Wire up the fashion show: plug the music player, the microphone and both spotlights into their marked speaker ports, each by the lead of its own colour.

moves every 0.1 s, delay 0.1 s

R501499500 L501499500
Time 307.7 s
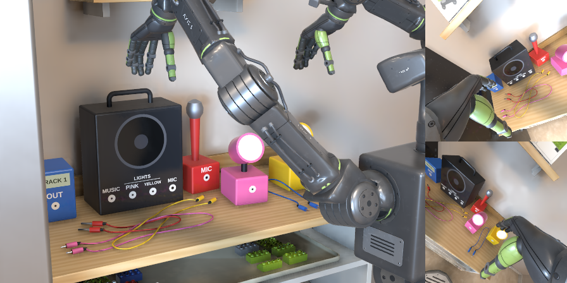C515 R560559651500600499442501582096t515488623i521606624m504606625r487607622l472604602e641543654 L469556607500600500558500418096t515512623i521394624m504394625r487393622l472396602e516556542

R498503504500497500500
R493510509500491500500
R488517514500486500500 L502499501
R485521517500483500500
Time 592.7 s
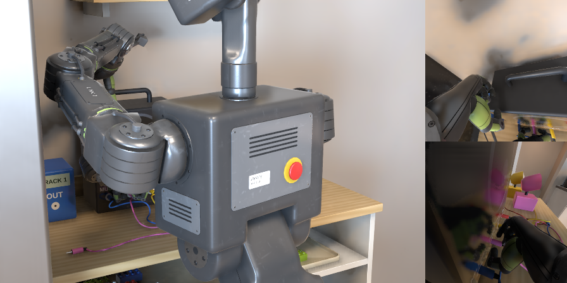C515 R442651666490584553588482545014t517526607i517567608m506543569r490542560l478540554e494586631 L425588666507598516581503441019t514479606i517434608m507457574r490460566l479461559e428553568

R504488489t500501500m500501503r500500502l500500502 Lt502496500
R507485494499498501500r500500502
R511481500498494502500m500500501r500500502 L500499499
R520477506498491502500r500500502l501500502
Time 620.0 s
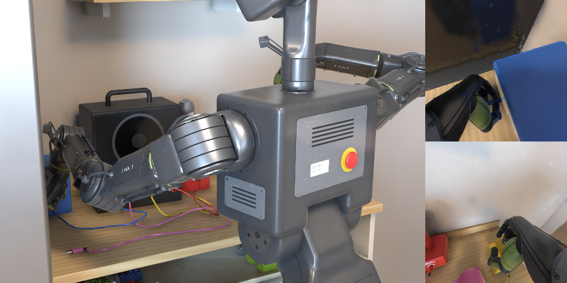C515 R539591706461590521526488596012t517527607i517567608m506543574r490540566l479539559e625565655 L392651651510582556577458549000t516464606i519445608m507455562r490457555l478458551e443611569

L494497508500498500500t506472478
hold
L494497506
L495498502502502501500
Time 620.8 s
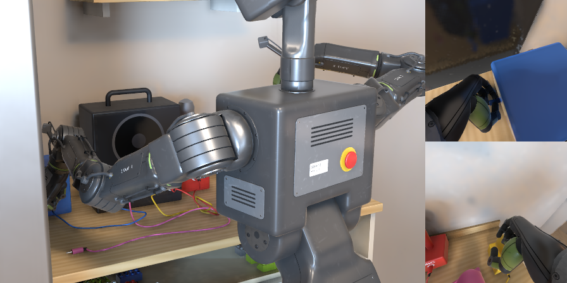C515 R539592707462590521526488596012t517527607i517567608m506543574r490540566l479539559e625565655 L391651651511581557578458545000t514464606i518444609m507455562r490457555l478458551e443611569

hold
hold
hold
hold
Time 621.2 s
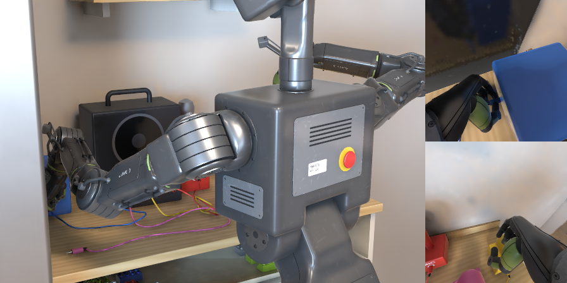C515 R539592707462590521526488596012t517527607i517567608m506543574r490540566l479539559e625566655 L391651651512581557580458543000t515464606i518444609m507455562r490457555l478458551e442613566

hold
hold
Lt506476483i506524480
Lt502489494i502512493
L500499499t500501500i500499500
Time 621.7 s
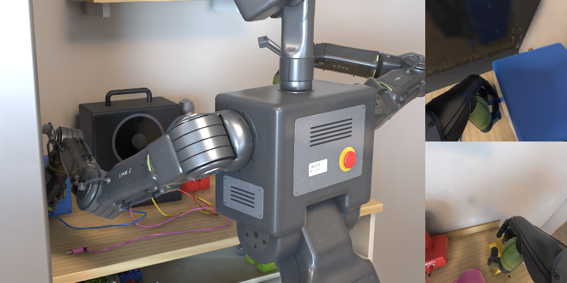C515 R539591707462590521526488596012t517527607i517567608m506543574r490540566l479539559e625566655 L391651650512581557580458543000t515464606i519444609m507455562r490457555l478458551e442613566

Lt499503500i498498500
Lt499504500i497496499
Lt500510500i498489499m500501504r500502504l501502502
Lt501509500i498489498m500501506r500501503l500501502
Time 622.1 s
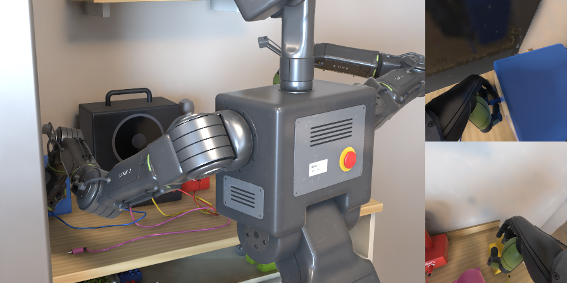C515 R539592707462590521526488596012t517527607i517567608m506543574r490540566l479539559e625565655 L391651651512581558580458543005t515468606i519440609m507455562r490457555l478458551e442613566

Lt502504500i499494499m499500507r500502506l500501504
Lt502499500i500500499m499500506r500501503l500501503
Li500502500m500500505l501502504
Lm500500504r500502503l501501503
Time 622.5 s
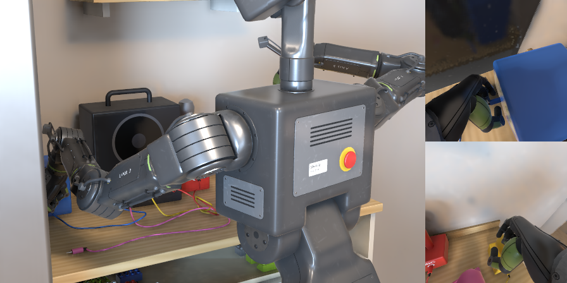C515 R539591707462590521526488596012t517527607i517567608m506543574r490540566l479539559e625566655 L391651651512581558580458543014t517474606i517433607m506456571r490459561l478460555e442613566

Ll501501504
Lm500500501r500501503l500500502
L500495494l500500502
L500490490r500499501
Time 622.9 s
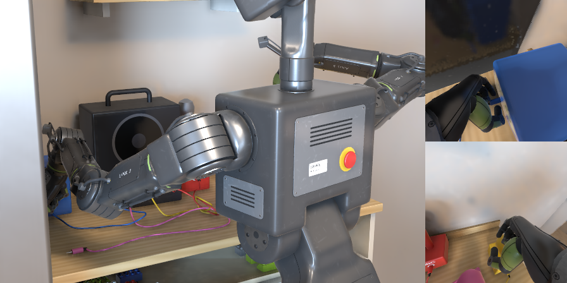C515 R539592707462590521526488596012t517527607i517567608m506543574r490540566l479539559e625566655 L391651650512581558580458543013t517473606i517433608m506456574r490461564l478461559e442613566

L500488488r500499501
L501488488r500499501
L511484484503498501500
L525478481508496503500
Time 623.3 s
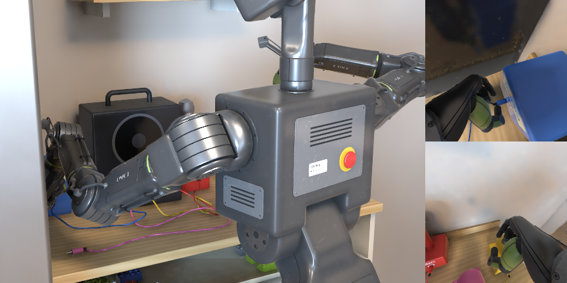C515 R539591707462590521526488596012t517527607i517567608m506543574r490540566l479539559e625566655 L392646646511581558580458543013t517473606i517433608m506456574r490460566l478461560e440615562

L532474479510495505500
L534474478510495505500e505523476
L536475477511495505500
L539478476512494505500
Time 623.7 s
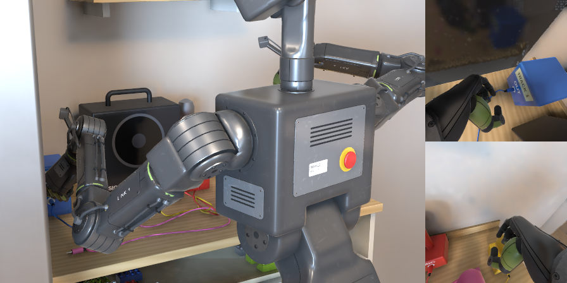C515 R539591707462590521526488596012t517527607i517567608m506543574r490540566l479539559e625566655 L405635637501572569580458543013t517473606i517433608m506456574r490460566l478461560e442626552

L539479475513493506500
L539480475512494506500
L527486483508496504500
L511494493e502503496
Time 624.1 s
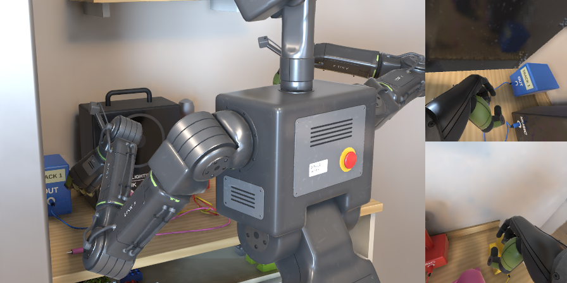C515 R539591707462590521526488596012t517527607i517567608m506543574r490540566l479539559e625566655 L422626628488559580580458543013t517473606i517433608m506456574r490460566l478461560e448636543

L501499499501500500500
L499499499
hold
hold
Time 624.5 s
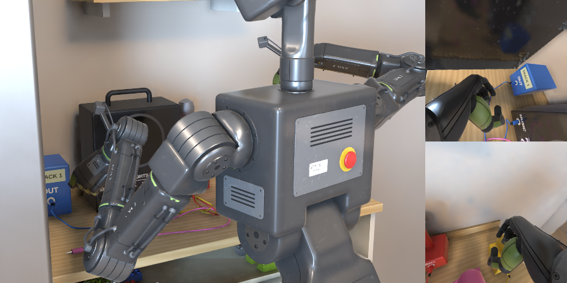C515 R539592707462590521526488596012t517527607i517567608m506543574r490540566l479539559e625565655 L422625628487557581580458543013t517473606i517433608m506456574r490460566l478461560e449637542

L501498500
L503496503500502500500
L506492508500505500500e496494507
L510487514501507501500e494491510
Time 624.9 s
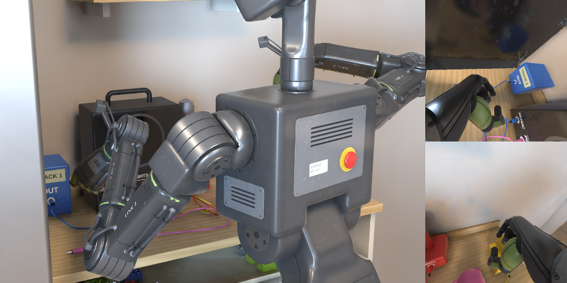C515 R539591707462590521526488596012t517527607i517567608m506543574r490540566l479539559e625565655 L424624629489557581581458541013t517473606i517433608m506456574r490460566l478461560e449636543

L514483518501510502500e492488514
L520479522500513503500e491485517
L524475524500515504500e490480520
L528471526500516504500e490476522
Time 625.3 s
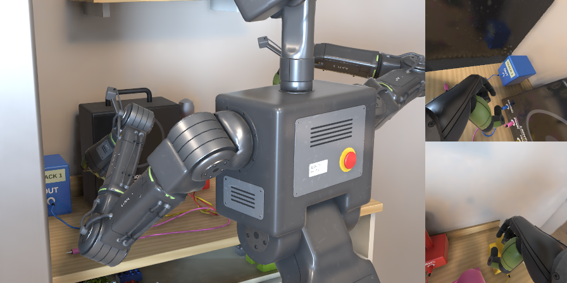C515 R539592707462590521526488596012t517527607i517567608m506543574r490540566l479539559e625566655 L430618637498557582587460530013t517473606i517433608m506456574r490460566l478461560e445631549

L532469526499518505500e489472524
L535467526498520507500e488467525
L538466523498521508500e489463525
L540465520497521509500e491460525
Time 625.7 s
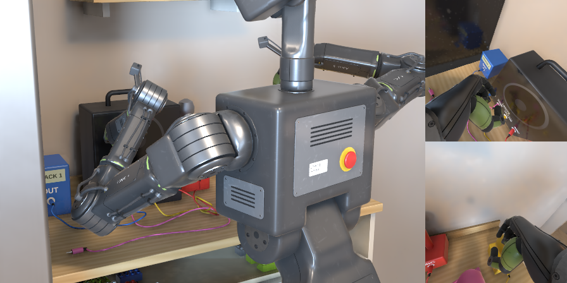C515 R539592707462590521526488596012t517527607i517567608m506543574r490540566l479539559e625565655 L446604651517560578595469502013t517473606i517433608m506456574r490460566l478461560e441619559

L541466517496521511500e492454524
L540468513495520512500e494451522
L539470509494519513500e497449520
L537473506493518514500e499447517
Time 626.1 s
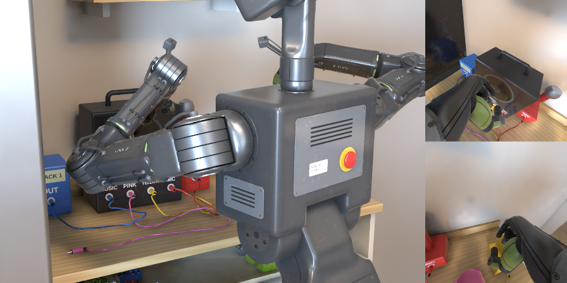C515 R539591707462590521526488596012t517527607i517567608m506543574r490540566l479539559e625565655 L464590658529569566595485474013t517473606i517433608m506456574r490460566l478461560e437600569

L533475502492517515500e501446513
Re501500500 L529478499492515515500e505446510
L525479496492512515500e507447507
L520481494491510514500e510447504
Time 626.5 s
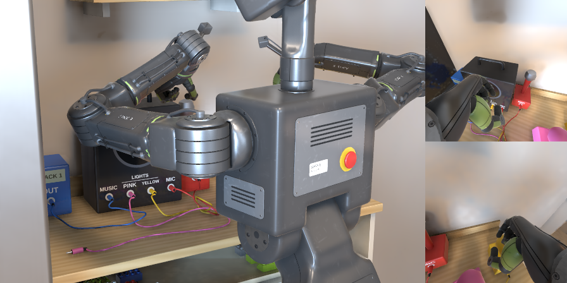C515 R539591707462590521526488596012t517527607i517567608m506543574r490540566l479539559e625565655 L478580659526583550588501453013t517473606i517433608m506456574r490460566l478461560e437576575

L516483493491509513500e512449501
L511484493492507513500e513453498
L508484492493505512500e515455496
L505484492494503511500e516460495
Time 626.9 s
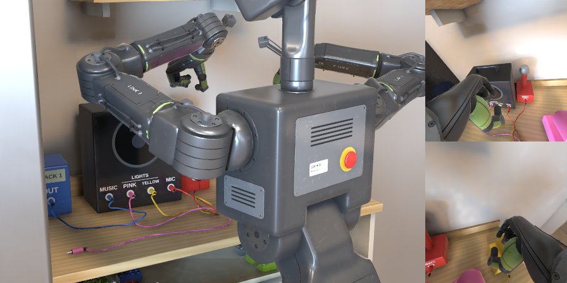C515 R539592707462590521526488596012t517527607i517567608m506543574r490540566l479539559e625565655 L484575657515592537581510443013t517473606i517433608m506456574r490460566l478461560e442554576

L503485492494502510500e516465494
L501486492495501509500e515470494
L500487492496500507500e514474494
L500489493497500505500e512479494
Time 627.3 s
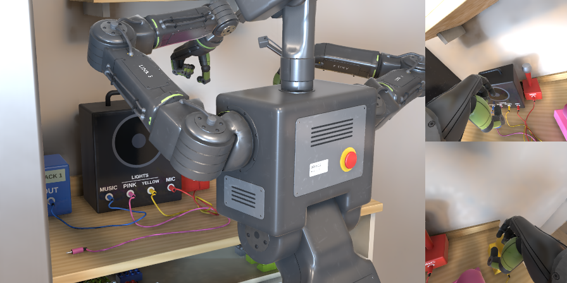C515 R539591707462590521526488596012t517527607i517567608m506543574r490540566l479539559e625565655 L486569654502596528577517439013t517473606i517433608m506456574r490460566l478461560e448538573

L499491494497500504500e511484496
L499492495498500504500e509488497
L500494496e506492498
L500497497
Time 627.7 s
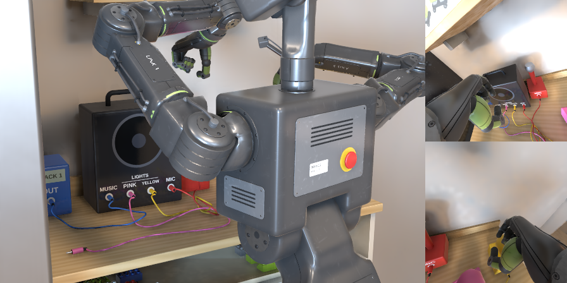C515 R539591707462590521526488596012t517527607i517567608m506543574r490540566l479539559e625565655 L485565652494597524576520438013t517473606i517433608m506456574r490460566l478461560e452530570

L499499498500499500500
L499499498
L500499498500500500500
hold
R496499494500497500500
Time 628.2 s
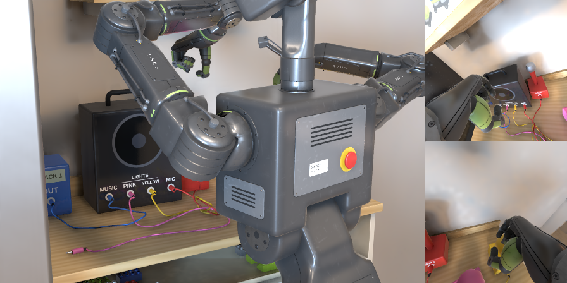C515 R539592707462590521526488596012t517527607i517567608m506543574r490540566l479539559e625565655 L485565652494597524576520438013t517473606i517433608m506456574r490460566l478461560e453529570

R489501487500492499500
R483503481501486499500
R479504477501483499500
R477505475500482499500
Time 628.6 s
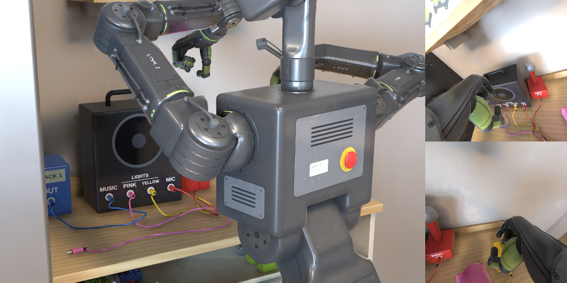C515 R535593702460590517514488598012t517527607i517567608m506543574r490540566l479539559e625566655 L485565652494597524576520438013t517473606i517433608m506456574r490460566l478461560e453529570

R476505476500481499500
R476506476501481499500
R476506477501481499500
R476507477501481499500e495494503
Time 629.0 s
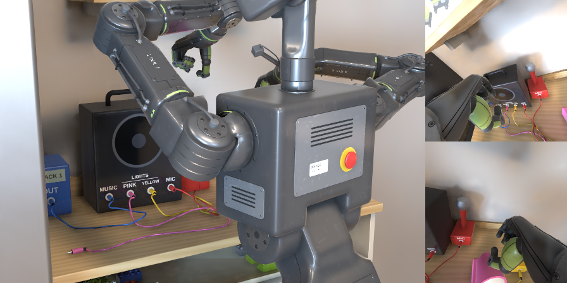C515 R524595692459591506486487598012t517527607i517567608m506543574r490540566l479539559e624566656 L485565652494597524576520438013t517473606i517433608m506456574r490460566l478461560e453530570

R476508478501481499500
R475508477501481499500
R475509477501481499500
R474510478501481500500
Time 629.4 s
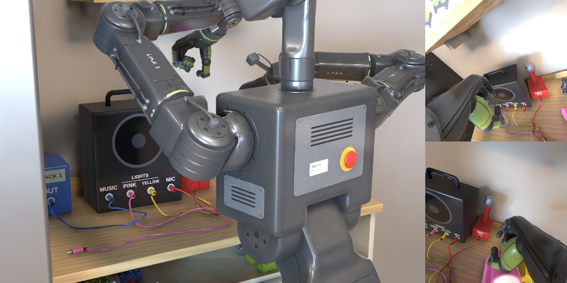C515 R514600682460592496459486590012t517527607i517567608m506543574r490540566l479539559e620563658 L485565652494597524576520438013t517473606i517433608m506456574r490460566l478461560e453529570

R472511477501482500500
R470513476501482500500
R468514475502481500500e474492512
R466516474502482500500e469492513
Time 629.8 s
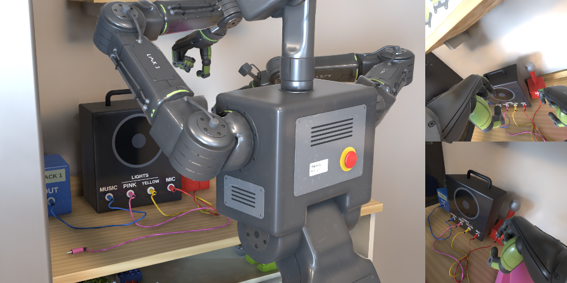C515 R502605672463592487435485575012t517527607i517567608m506543574r490540566l479539559e612561662 L485565652494597524576520438013t517473606i517433608m506456574r490460566l478461560e453529570

R463518472502483501500e462493513
R461520471503485502500
R460521471503487502500
R460521471503491502500
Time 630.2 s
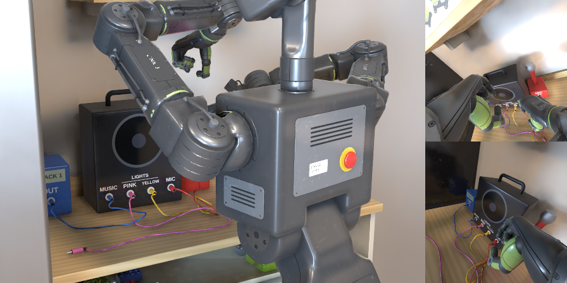C515 R488612662467592481419483557012t517527607i517567608m506543574r490540566l479539559e596558668 L485565652494597524576520438013t517473606i517433608m506456574r490460566l478461560e453530570

R461522471502495503500
R461522470502499504500
R461522470502503503500
R462521469501506503500e450528499
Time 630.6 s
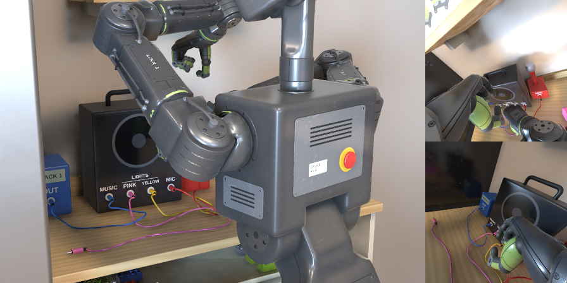C515 R468624647466592481414478546012t517527607i517567608m506543574r490540566l479539559e576565672 L485565652494597524576520438013t517473606i517433608m506456574r490460566l478461560e453529570

R462520467501509503500
R463518465500511502500
R463517464499513502500
R464516463498514501500
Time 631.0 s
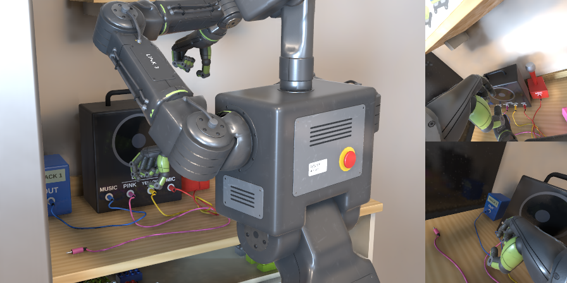C515 R452633633461591485421475556012t517527607i517567608m506543574r490540566l479539559e552578668 L485565652494597524576520438013t517473606i517433608m506456574r490460566l478461560e453529570

R465515462496515499500
R465514461495515497500
R465514460493514496500
R468514461491512494500e460524457
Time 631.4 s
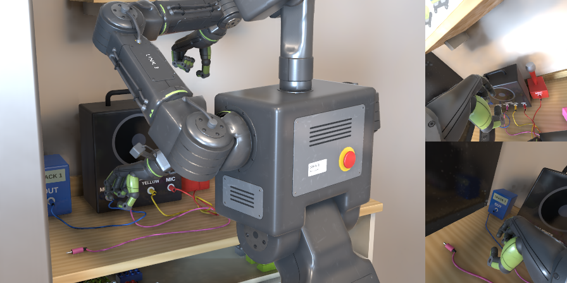C515 R436640617459591489435480573012t517527607i517567608m506543574r490540566l479539559e528588655 L485565651494597524576520438013t517473606i517433608m506456574r490460566l478461560e453529570

R471515464488509493500e469525459
R476517469490506494500
R482517475495503497500
R489517483
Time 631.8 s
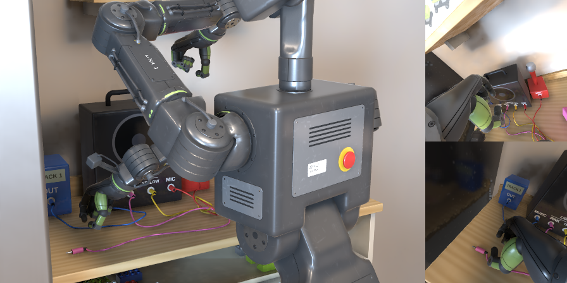C515 R423648601467592480445498584012t517527607i517567608m506543574r490540566l479539559e514597637 L485565651494597524576520438013t517473606i517433608m506456574r490460566l478461560e453529570

R494516491
R498511496
R501505499
hold
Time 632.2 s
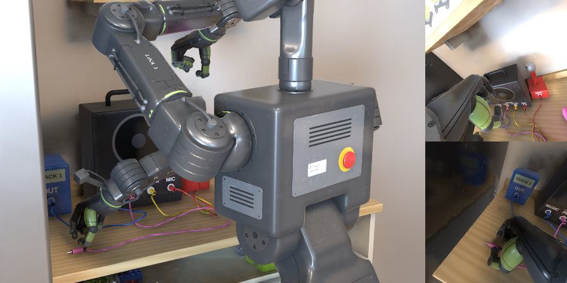C515 R420655596467592480446500584012t517527607i517567608m506543574r490540566l479539559e511600630 L485565651494597524576520438013t517473606i517433608m506456574r490460566l478461560e453529570

hold
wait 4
R501498501
hold
R501499500
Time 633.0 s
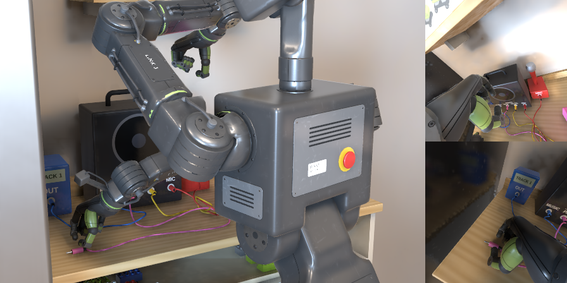C515 R420655596467592480446499584012t517527607i517567608m506543574r490540566l479539559e511600630 L485565651494597524576519438013t517473606i517433608m506456574r490460566l478461560e453529570

hold
R501500499499500500500
R501503500
R500506502
R499508502500501500500
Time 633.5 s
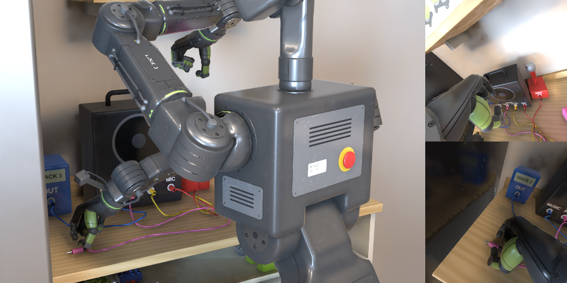C515 R420656596467592479446500584012t517527607i517567608m506543574r490540566l479539559e511601630 L485565651494597524576520438013t517473606i517433608m506456574r490460566l478461560e453529570

R499508502
R500507500
R501506500
R501505500
